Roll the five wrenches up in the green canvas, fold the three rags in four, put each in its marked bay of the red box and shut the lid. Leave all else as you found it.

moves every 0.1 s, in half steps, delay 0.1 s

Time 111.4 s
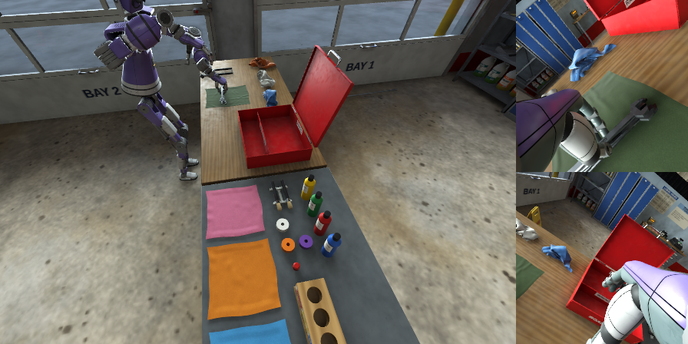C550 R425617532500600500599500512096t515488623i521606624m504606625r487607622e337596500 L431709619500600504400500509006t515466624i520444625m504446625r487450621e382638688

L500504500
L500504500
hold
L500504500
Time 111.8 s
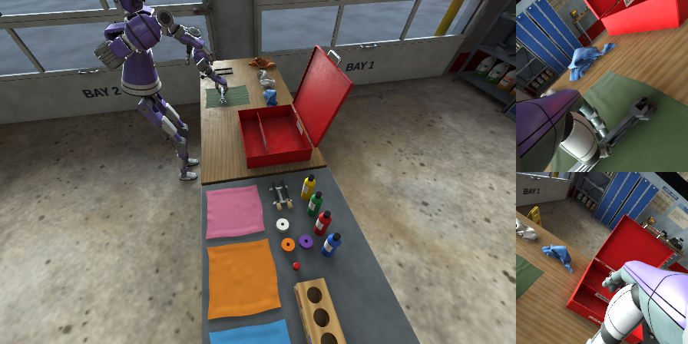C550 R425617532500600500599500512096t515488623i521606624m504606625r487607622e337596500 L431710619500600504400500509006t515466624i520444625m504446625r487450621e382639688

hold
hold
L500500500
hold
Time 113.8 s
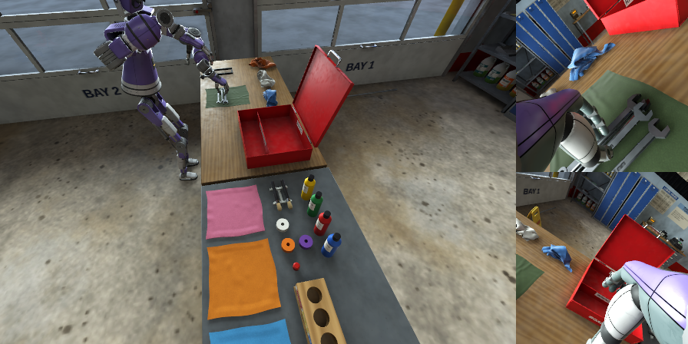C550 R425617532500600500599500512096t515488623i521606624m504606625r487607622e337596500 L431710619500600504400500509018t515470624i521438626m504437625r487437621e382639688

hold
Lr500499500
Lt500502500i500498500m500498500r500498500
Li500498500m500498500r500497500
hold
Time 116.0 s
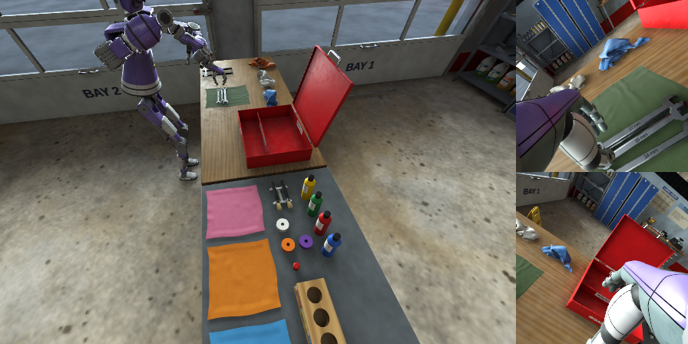C550 R425617532500600500599500512096t515488623i521606624m504606625r487607622e337596500 L427698633500600500401500487030t515476624i521431626m504430626r488431622e380634701

L457504580e459490576
L457502580e456486573
L458502577e449486575
L456504578e445488571
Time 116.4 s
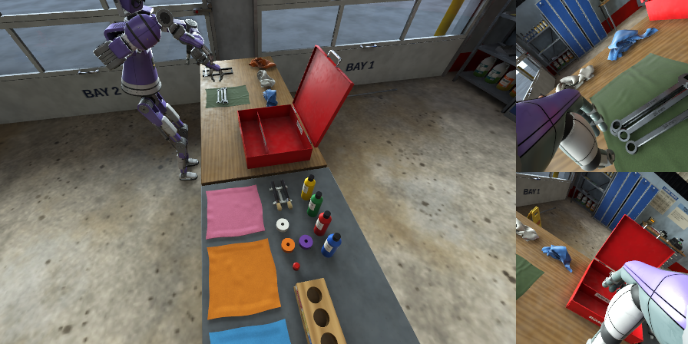C550 R425617532500600500599500512096t515488623i521606624m504606625r487607622e337595500 L418698648501600500401501487030t515476624i521431626m504430626r488431622e371632716

L457502580e439486569
L457502580e434484565
L456504578e428482562
L457502580e423480558
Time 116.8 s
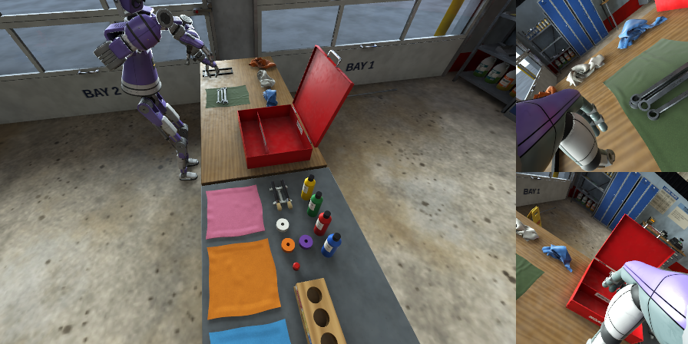C550 R425617532500600500599500512096t515488623i521606624m504606625r487607622e337596500 L408699666500600500401500487030t515476624i521431626m504430626r488431622e358629731

L457502580e417478552
L457502580e414476547
L457502580
L456504578
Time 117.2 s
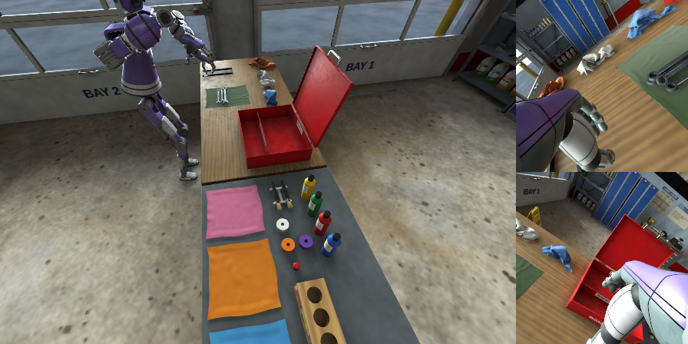C550 R425617532500600500599500512096t515488623i521606624m504606625r487607622e337595500 L399699683500600500401500487030t515476624i521431626m504430626r488431622e339624742

L458502577
L458504577
L469516568
L484528554
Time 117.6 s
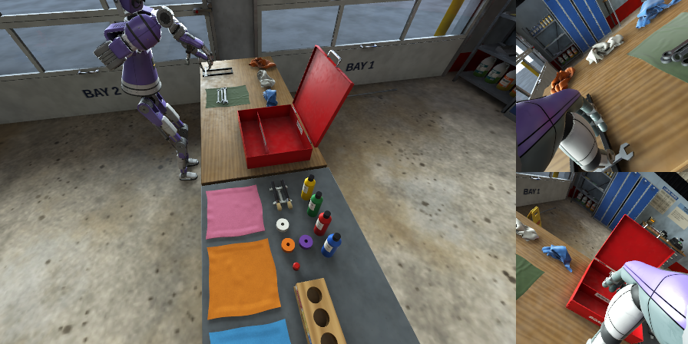C550 R425617532500600500599500512096t515488623i521606624m504606625r487607622e337596500 L389700700500600500401500487030t515476624i521431626m504430626r488431622e319619748

L488534547
L489534544
L491528528
L496520509m500501500
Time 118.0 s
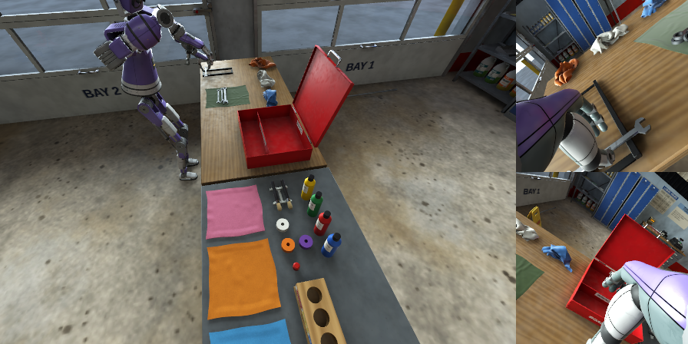C550 R425617532500600500599500512096t515488623i521606624m504606625r487607622e337596500 L385707711500600500401500487030t515476624i521431626m504430626r488431622e312617749

L500520500
L502518499
L502518499
L500518500
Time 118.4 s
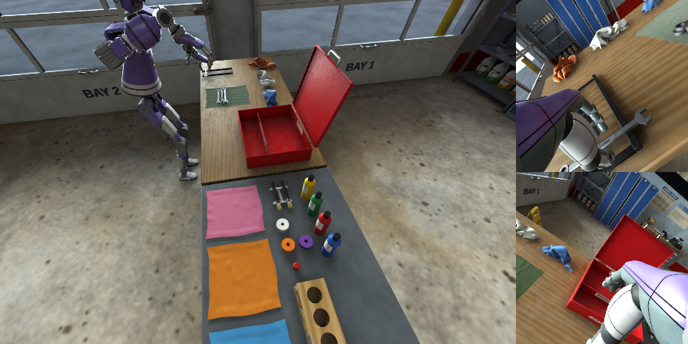C550 R425617532500600500599500512096t515488623i521606624m504606625r487607622e337595500 L385710712500600500401500487029t515476624i521431626m504431625r488431622e313619749

L500510500
hold
hold
Lt500495500i500506500m500505500r500506500
hold
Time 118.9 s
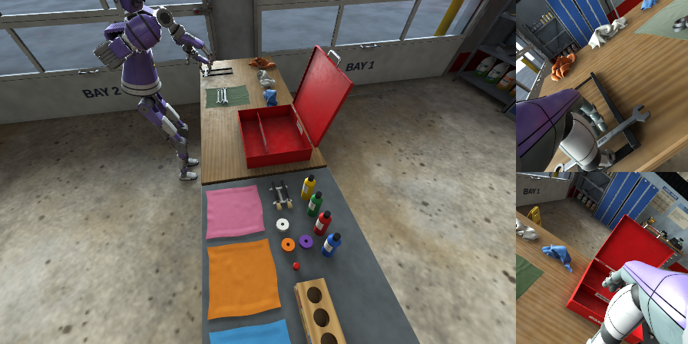C550 R425617532500600500599500512096t515488623i521606624m504606625r487607622e337595500 L385713712500600500401500487029t515476624i521431626m504431625r488431622e315620748

Li500506500m500506500r500506500
Lt500496500
Lt500497499i500503499m500501499
Lt500499500i500501500m500501500
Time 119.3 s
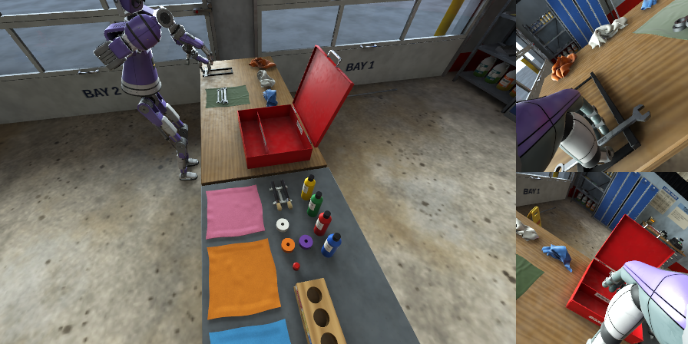C550 R425617532500600500599500512096t515488623i521606624m504606625r487607622e337595500 L385713712500600500401500487017t515470624i521438626m504438626r488437622e315620748

Lt500497500i500505500m500505500r500506500
hold
Lt500496500i500506500m500505500r500506499
Lt500496500i500506500m500505500r500506499
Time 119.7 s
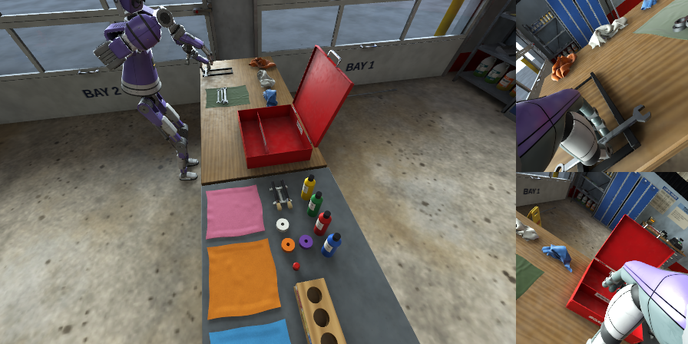C550 R425617532500600500599500512096t515488623i521606624m504606625r487607622e337595500 L385713712500600500401500487010t515467624i521442626m504442625r488442622e315620748

Lt500501500i500501500m500506500r500506500
Lt500498500i500503499m500501500r500505500
Lt500492498i500505498m501501499r500501500
Lt501485495i500508497m501501498r500501499
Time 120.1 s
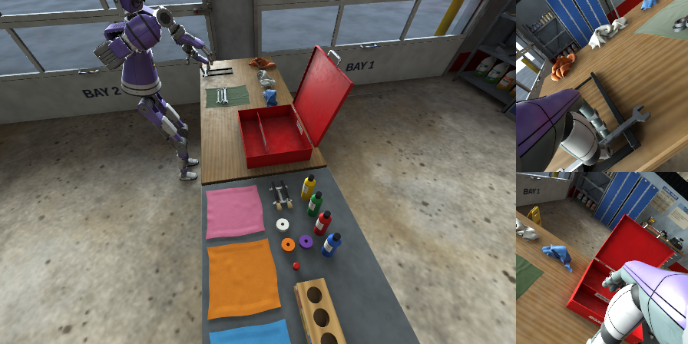C550 R425617532500600500599500512096t515488623i521606624m504606625r487607622e337595500 L385713712500600500401500487008t515468625i521445626m504446626r487448622e315620748

Lt501483494i499509497m501503498r500502499
hold
Lt500486495m500504498
Li500511496
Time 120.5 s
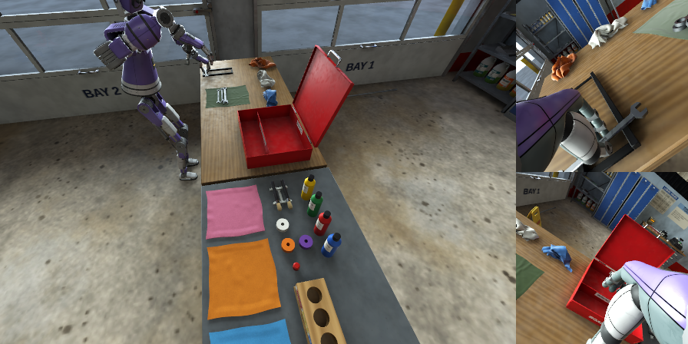C550 R425617532500600500599500512096t515488623i521606624m504606625r487607622e337595500 L385713712500600500401500487005t516465624i521444626m505445625r487448622e315620748

hold
hold
L500492500
L501482497
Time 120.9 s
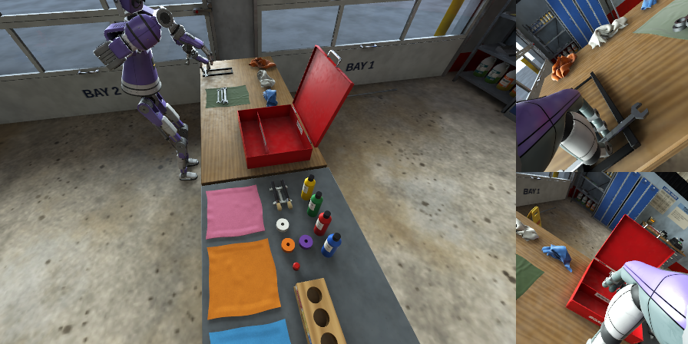C550 R425617532500600500599500512096t515488623i521606624m504606625r487607622e337595500 L385713712500600500401500487005t516466624i522445626m504446625r487448622e315620748

L501476497
L501478497497502499500i499507497m500502499r501503499
L501480497m500501500r501504498
L501478495m500501500
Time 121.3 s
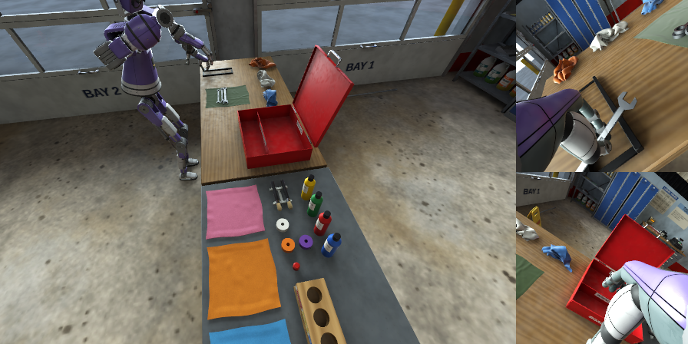C550 R425617532500600500599500512096t515488623i521606624m504606625r487607622e337595500 L385709712500600499401500488000t516462623i521449624m504448624r487448622e312618749

L510472478t499494499i499502500m500501500
L520468460r500503499
L524464451t499492498i500505499
L525468448t499490496i500507497
